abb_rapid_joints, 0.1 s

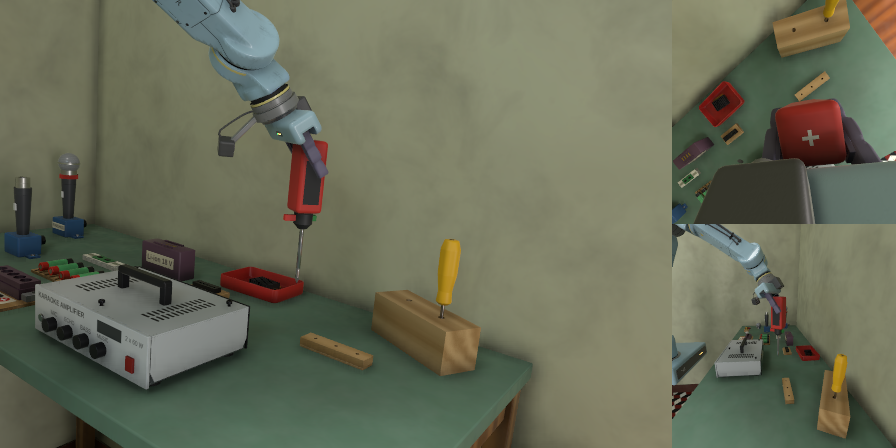R joints 12 20 -1 101 -26 30 22, 621 -153 288, 51 -26 -82, -46 -89 -1, 41. Torso joints 480. Base. Camera -45 -663 352, 82 55 -18, 57 -82 10
MoveAbsJ [11.9,20.2,-0.8,100.9,-26.3,29.8,22.1], vmax, fine, tool0;
g_MoveTo 41.3;
Set_torso [480.1];
Set_base [0.0,0.0,0.0];

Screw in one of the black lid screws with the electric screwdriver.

MoveAbsJ [7.1,13.9,-3.8,110.5,-29.2,27.1,28.3], vmax, fine, tool0;
g_MoveTo 31.8;
Set_base [0.0,-0.2,0.0];
